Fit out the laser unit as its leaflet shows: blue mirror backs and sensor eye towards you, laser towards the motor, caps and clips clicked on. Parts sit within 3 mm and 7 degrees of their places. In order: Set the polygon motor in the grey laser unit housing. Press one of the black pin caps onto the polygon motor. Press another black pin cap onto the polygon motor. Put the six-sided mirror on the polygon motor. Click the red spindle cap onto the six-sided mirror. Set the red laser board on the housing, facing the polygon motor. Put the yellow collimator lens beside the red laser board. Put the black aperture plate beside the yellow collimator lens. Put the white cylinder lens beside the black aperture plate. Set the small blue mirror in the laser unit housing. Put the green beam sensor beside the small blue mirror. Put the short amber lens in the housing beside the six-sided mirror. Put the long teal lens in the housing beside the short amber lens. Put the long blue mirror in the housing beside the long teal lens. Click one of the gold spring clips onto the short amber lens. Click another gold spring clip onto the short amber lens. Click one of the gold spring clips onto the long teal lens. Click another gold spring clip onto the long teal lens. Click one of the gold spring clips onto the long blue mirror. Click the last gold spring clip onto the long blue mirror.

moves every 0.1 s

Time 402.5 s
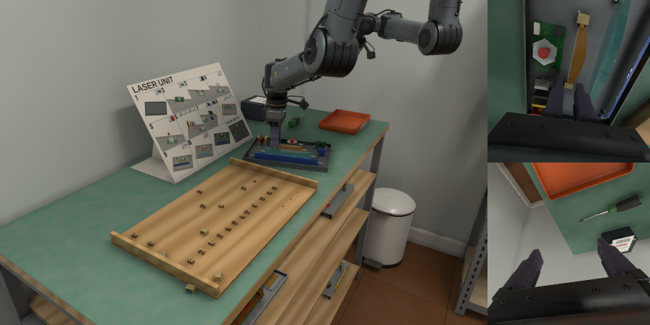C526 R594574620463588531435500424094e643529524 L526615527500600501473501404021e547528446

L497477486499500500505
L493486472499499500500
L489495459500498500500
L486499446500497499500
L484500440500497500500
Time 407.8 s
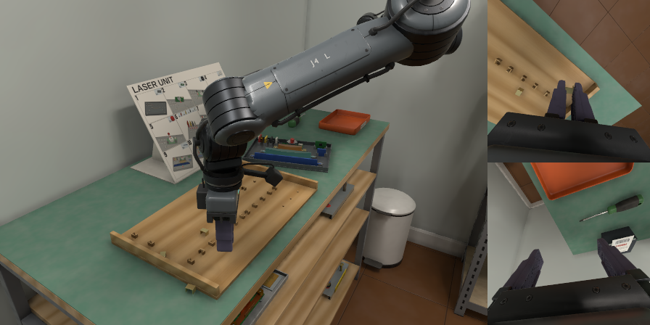C526 R594574620463588531435500424094e643530524 L492606385500600500494500400015e560507380

L527499550500502500500
L529500555501503500500
L529501556501503500500
L529501556500503500500
L529500557500503500500
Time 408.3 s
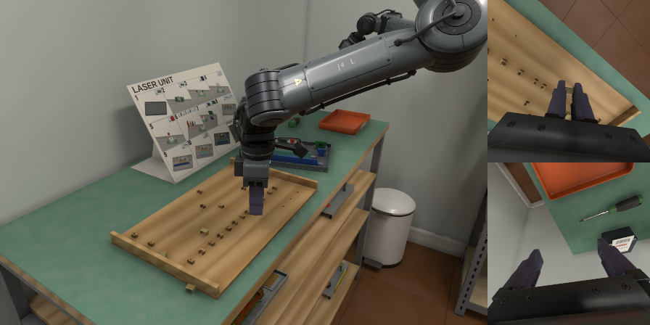C526 R595574620463588531435500424094e643530524 L508606415499600500489500401015e575512387

L529500556500503500500
L529501556500503500500
L529500556501503500500
L529500556501503500500
L529500556500503500500e497503504
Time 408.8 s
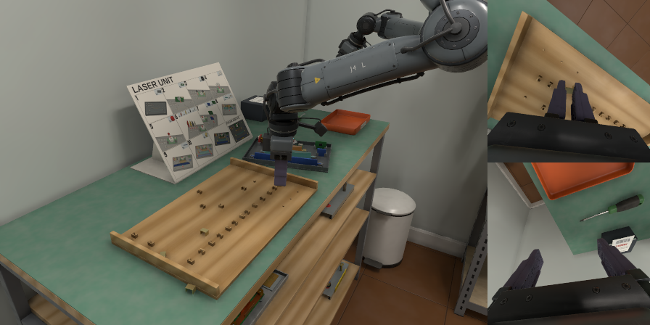C526 R595574620463588531435500424094e643530524 L524606446500600500483500401015e583514393

L529500556500503500500e487505502
L529500556500503500500e480508503
L530500555501503500500e475511508
L530500556501503500500e473513515
L530500556500503500500e473515523
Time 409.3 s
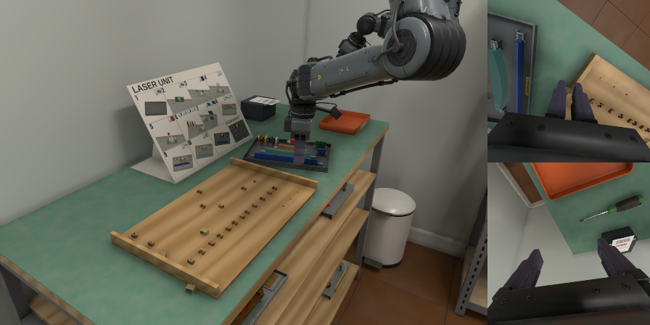C526 R594574620463588531435500424094e643530524 L538606474499600500478500402015e571519397

L530500556500503499500e475517531
L529500555501503499500e479517536
L527500553501503500500e485515540
L524504544500502500500e490511537
L518508533500502500500e493508531
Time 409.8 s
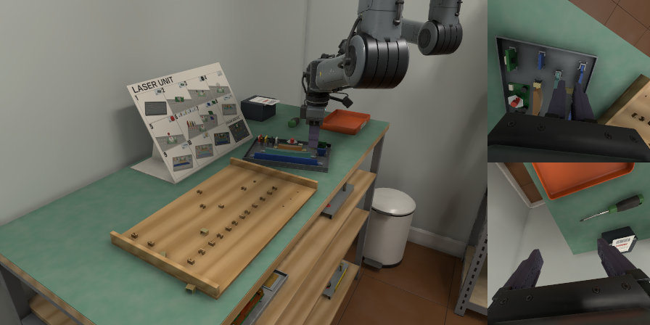C526 R595574620463588531435500424094e643530524 L553607503499600500474500404015e560527416

L510515519e495505521
L505519508e497503513
L501516502e498501507
L500510501e499500504
L500505500e500500501
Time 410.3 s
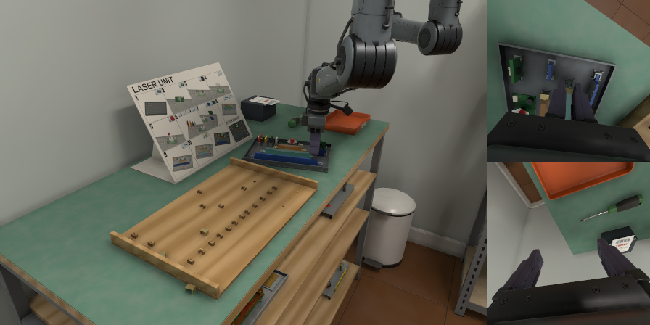C526 R594574620463588531435500424094e643529524 L556615508500600500473500404015e558529423

hold
hold
hold
L501501499
L502503499
L502505499
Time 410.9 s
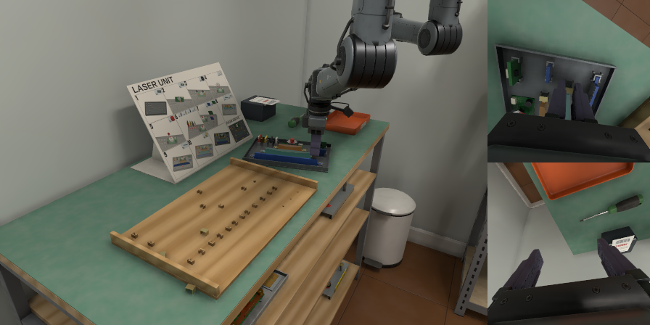C526 R594574620463588531435500424094e643530524 L556616508500600500473500404015e558529423

L501506500
L500507500
L500507500
L500506500
L500505500
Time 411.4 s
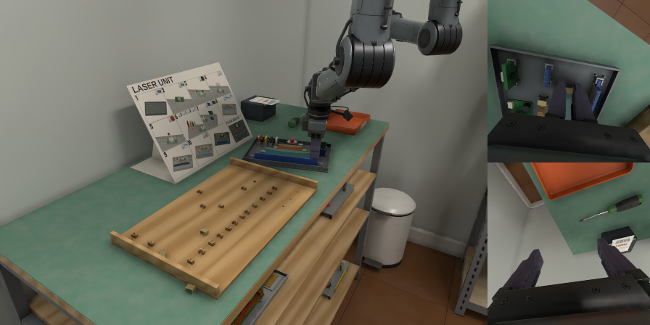C526 R594574620463588531435500424094e643530524 L556619508499600500473500404015e558529424

hold
hold
hold
L500500500
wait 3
L500500500500500500510
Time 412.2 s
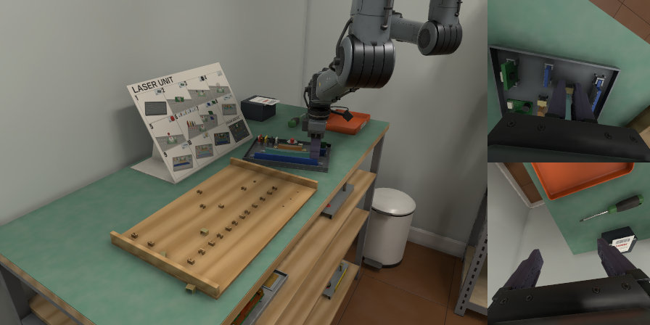C526 R594574620463588531435500424094e643530524 L556619508500600500473500404015e558529424

L500500500500500500506
hold
hold
L500497500
L500489500
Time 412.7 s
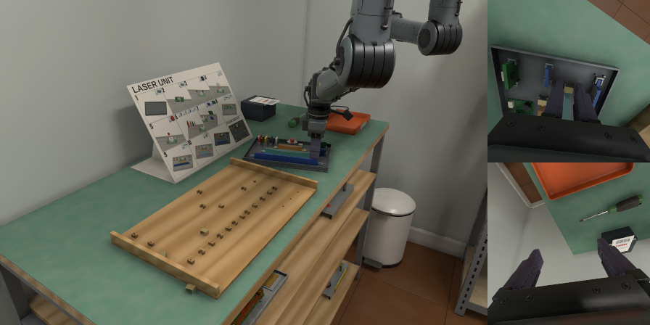C526 R594574620463588531435500424094e643530524 L556618508499600500473500404021e558529424

L499481498
L496476495500498500500
L490478488499495500505
L480487476499491500500
L472496465500486500500
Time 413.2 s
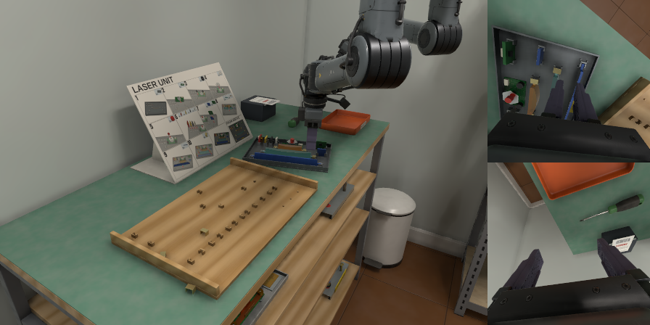C526 R595574620463588531435500424094e643530524 L552608502500600500480500402021e561527416

L465499456500483500500
L461500453500482500500
L460500452500481500500
L460500452500481500500e531492493
L460501452500481501500e529495503
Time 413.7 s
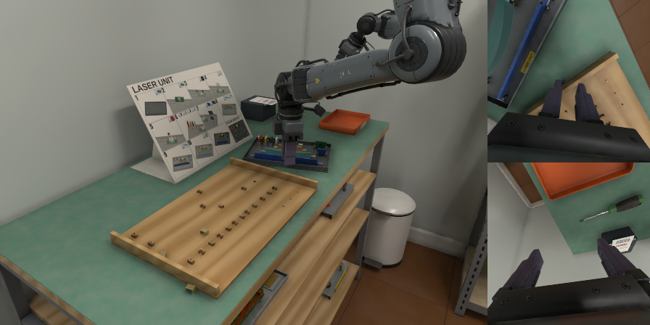C526 R595574620463588531435500424094e643530524 L529608474500600500518500402026e578522406

L459500451500481501500e528498514
L460500451500480500500e522502524
L459500451499480500500e512505530
L459500451499481500500e501508532
L460500451500481500500
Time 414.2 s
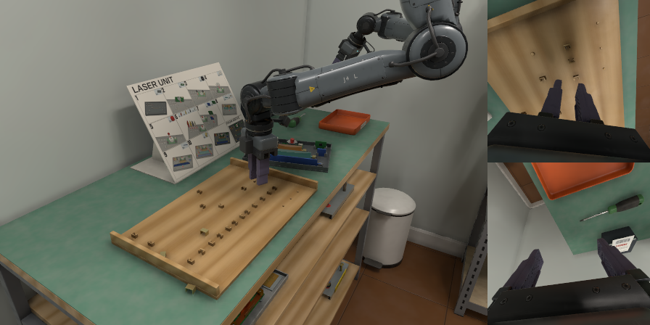C526 R594574620463588531435500424094e643529524 L509608449500600500549500413026e587524420

L460500451500481500500
L459500452499481500500
L459500452499481500500
L460499454499481501500
L465499460499484501500
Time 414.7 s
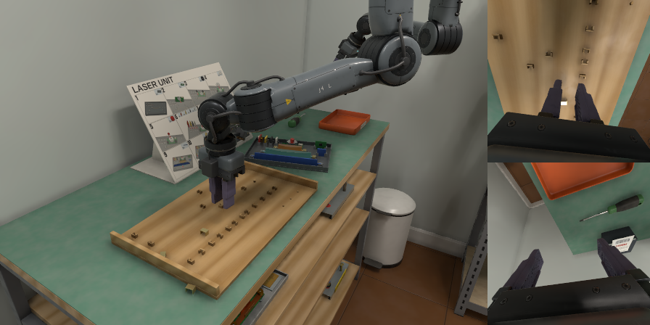C526 R594574620463588531435500424094e643529524 L488608422500600501577500436026e572529431

L472500467499487500500
L479503475500490500500
L486506484500494500500
L493508492499497500500
L498507497
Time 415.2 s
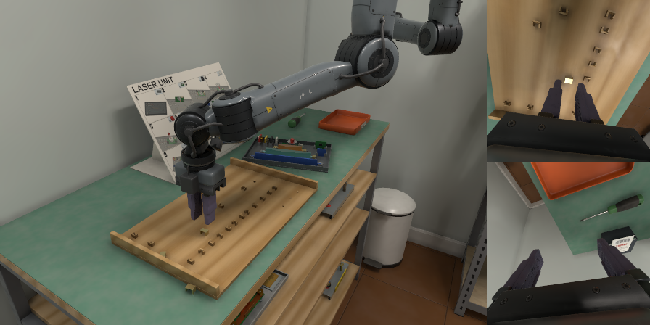C526 R594574620463588531435500424094e643529524 L477611410501600500586499450026e560529429

L500504500
hold
hold
hold
L500506500
L500513500e497499492
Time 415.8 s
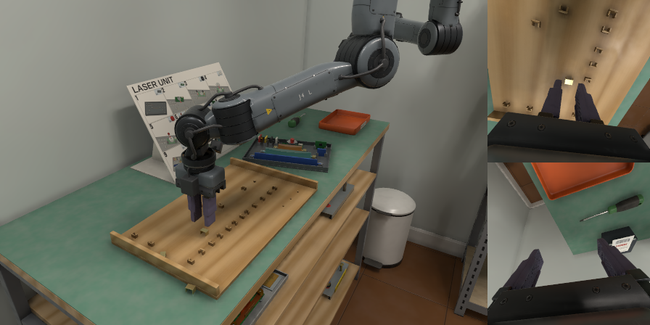C526 R594574620463588531435500424094e643529524 L477612410501600500586499450026e560529428

L500514500e496499491
L500512500
L499509501
L500506501
hold
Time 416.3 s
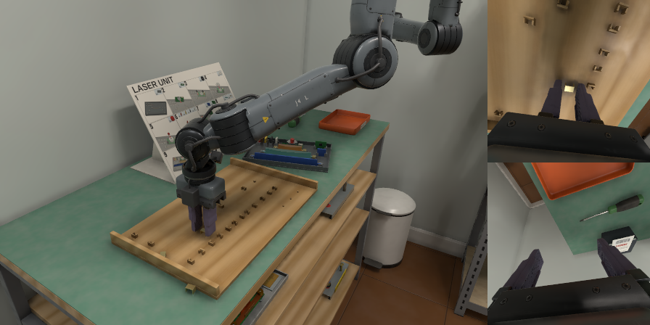C526 R594574620463588531435500424094e643530524 L477618410501600500586499450026e558529425

hold
L500500500500500501474
hold
L500500500
hold
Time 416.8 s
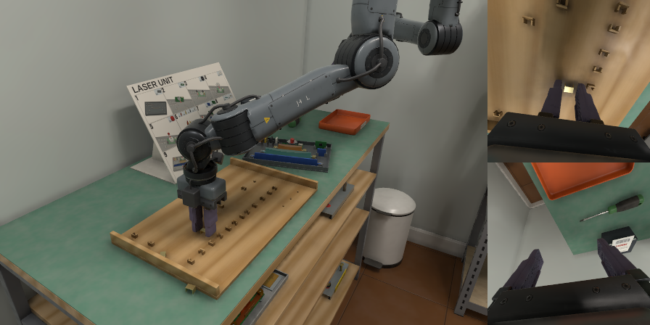C526 R594574620463588531435500424094e643530524 L477619410500600500586500450026e558529424

hold
hold
hold
hold
L500490500
L501479501
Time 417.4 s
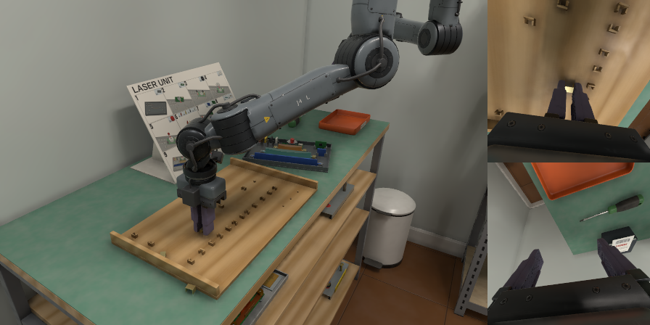C526 R594574620463588531435500424094e643530524 L477617410500600500586500450015e559529425

L502473505500502499500
L504474513500505499500
L508482526500509500500
L514493539500513500500
L519498550500517500500
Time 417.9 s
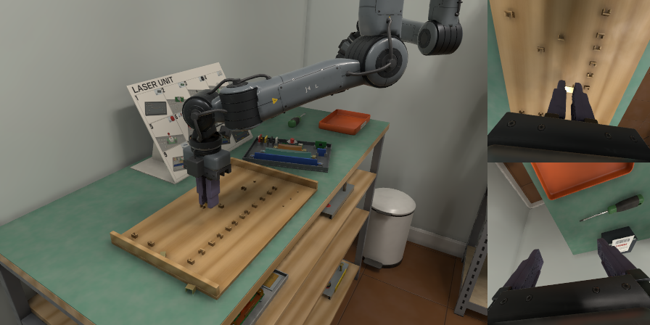C526 R594574620463588531435500424094e643530524 L481606421500600500579500439015e566530431

L520500555500519500500
L521501558501520499500
L520500558501521499500
L520500558501521500500
L520500558500520500500e496499487
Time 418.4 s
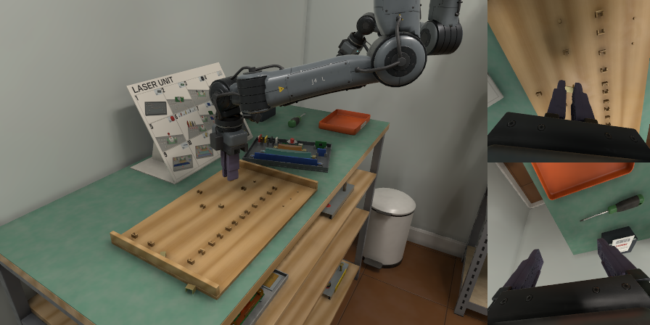C526 R594574620463588531435500424094e643530524 L491606450500600500554500416015e574528427

L521500558500520500500e489500490
L520500558501520500500e485501497
L520501559501520499500
L520500559501520499500
L520500558501520500500
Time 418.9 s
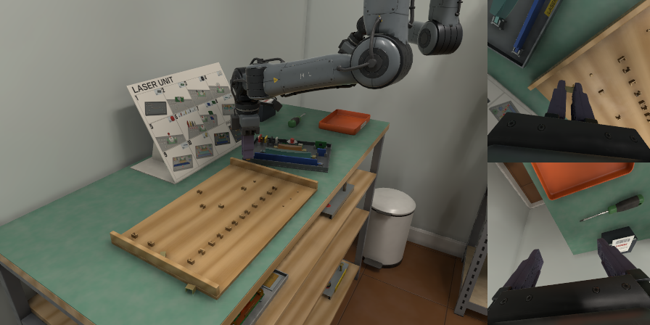C526 R594574620463588531435500424094e643529524 L503606485500600500514500401015e565529425

L520500558500520500500
L519500556500520500500
L518500554501519500500
L516504544501515499500
L512509533500511499500
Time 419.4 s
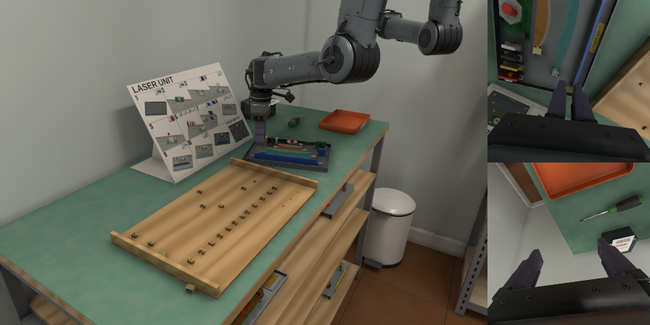C526 R594574620463588531435500424094e643529523 L513607514500600500479500402015e553530438

L506515518500506500500
L502518507501503500500
L501516501
L500510500
hold
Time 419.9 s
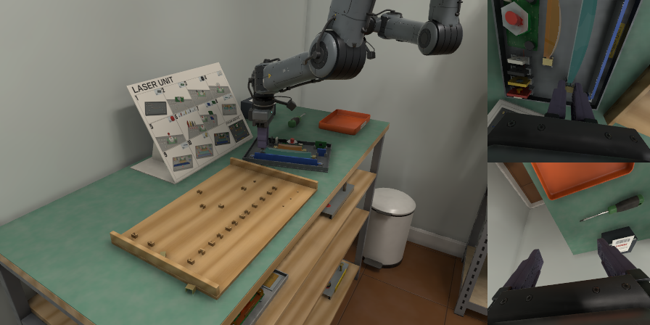C526 R595574620463588531435500424094e643529524 L515614520501600500472500404015e549529442

L500501500
hold
hold
L500501500
L500503500
L500506500
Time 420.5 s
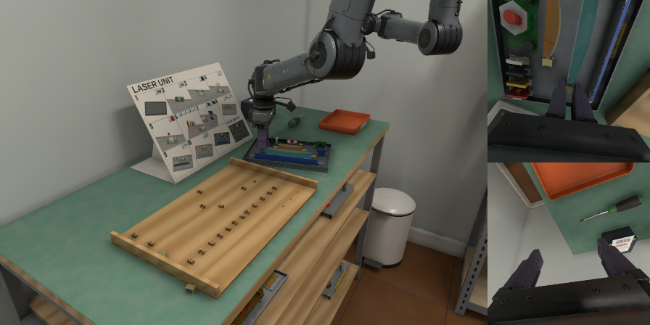C526 R594574620463588531435500424094e643529524 L515615520500600500473500404015e548529443

L500507500
L500507500
L500508500
L500507500
L500506500
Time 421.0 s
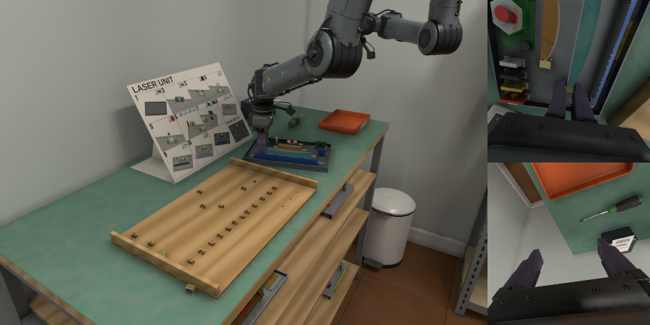C526 R594574620463588531435500424094e643529524 L515619520501600500472500404015e547529444

L500507500
L501506500500500500500
hold
hold
L500500501
hold
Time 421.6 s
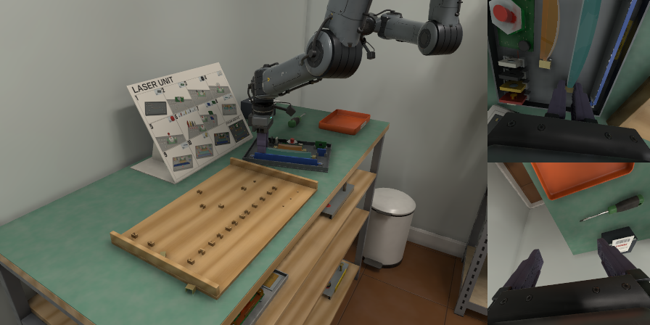C526 R594574620463588531435500424094e643530524 L515619520501600500472500404015e547529444

hold
hold
L500500500
hold
hold
hold
L500500500500500500510
L500500500500500500506
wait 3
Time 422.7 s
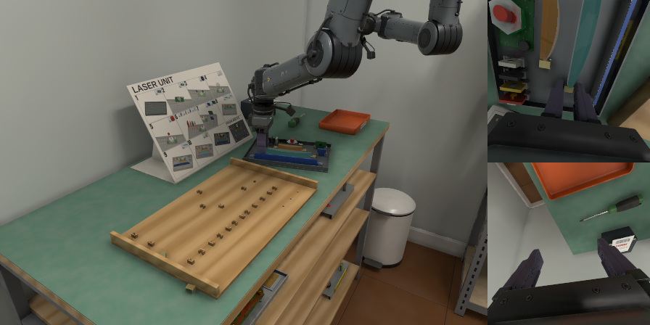C526 R594574620463588531435500424094e643529524 L515619520500600500472500404021e547529444

hold
L500498500
L500492500
L500484499
L498477496500501500500
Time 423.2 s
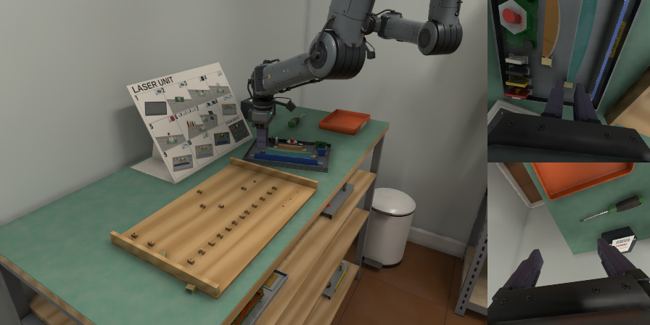C526 R594574620463588531435500424094e643529524 L515614519501600500472500404021e549529443

L496476489499503499496
L489484477500506499500
L483494464500509500500
L478499451499512500500
L475499446500514500500
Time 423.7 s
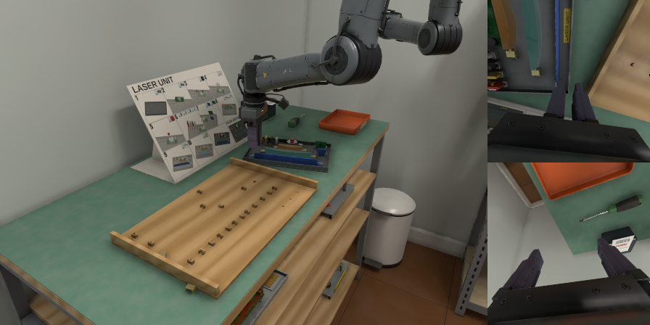C526 R594574620463588531435500424094e643529524 L507608501501600500457500410017e554530433

L474499444500514500500
L473500443500514500500e499497476
L473500443500514500500
L473499443500514500500
L474500443499515500500
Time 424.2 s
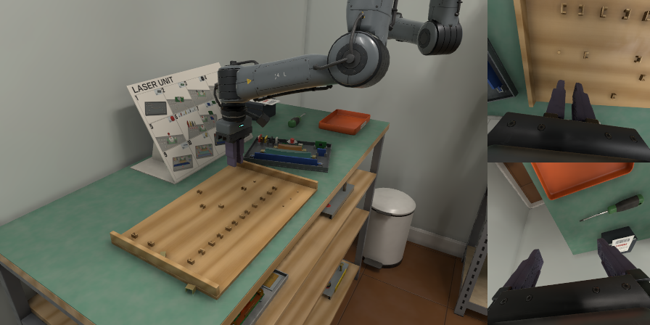C526 R594574620463588531435500424094e643529524 L492607469501600500434500425017e554528420

L474500444499515500500
L473499443500514500500
L473499443500514500500
L473499443500514500500
L473499443500514500500
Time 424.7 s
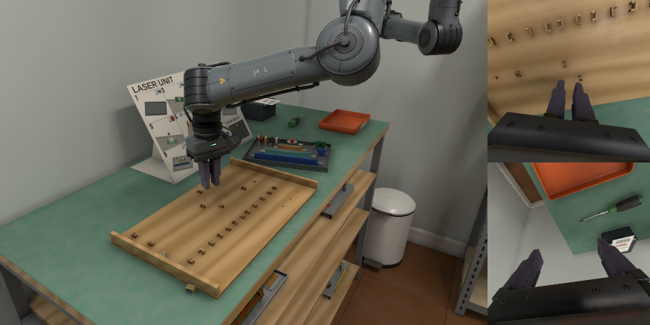C526 R594574620463588531435500424094e643529524 L477607438500600500416500446017e544521404

L474499443500515500500
L474499443500515500500
L473499444500514500500
L474499446500514501500
L477499452500512501500
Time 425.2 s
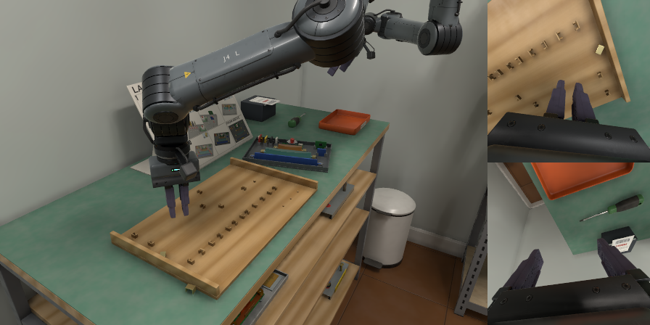C526 R594574620463588531435500424094e643529524 L463606407500600500404500471017e532510391

L482500459500510500500
L486502470500508500500
L490504479499505500500
L495506489499503500500
L498507497
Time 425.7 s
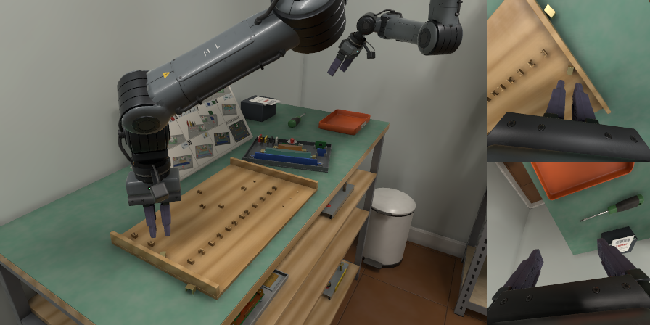C526 R594574620463588531435500424094e643529524 L458608395500600500402500482017e524504389

L500505499
hold
hold
L500509500
L501518501500501500500
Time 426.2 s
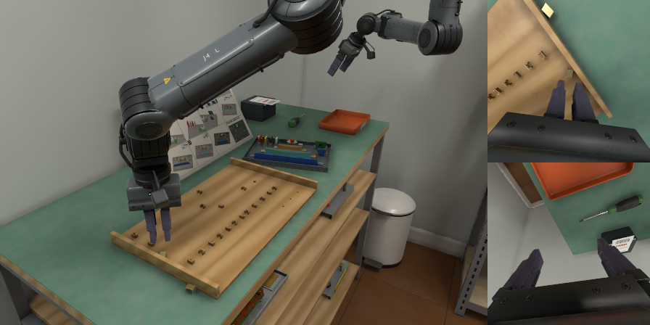C526 R594574620463588531435500424094e643529524 L458612394500600499402500482017e523505390

L501520501
L500518501
L500514500
L501509500
L500504500
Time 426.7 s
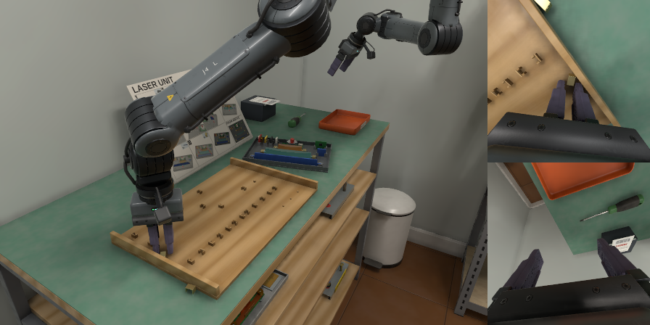C526 R594574620463588531435500424094e643529524 L458620395500600500401500483017e520507396

hold
hold
L500500500500500500483
hold
hold
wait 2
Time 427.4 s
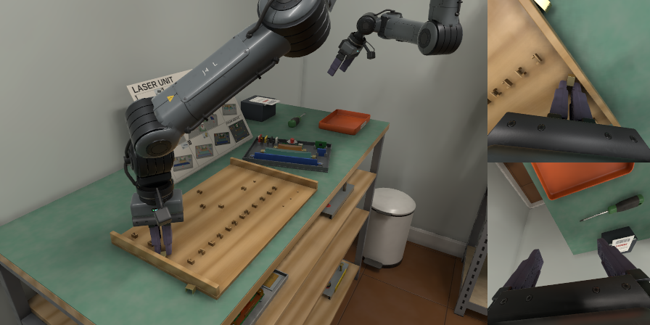C526 R594574620463588531435500424094e643529524 L458620395500600500401500483010e520507396

hold
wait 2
L500490500
L501482501
L505484505
L511492514e517505492
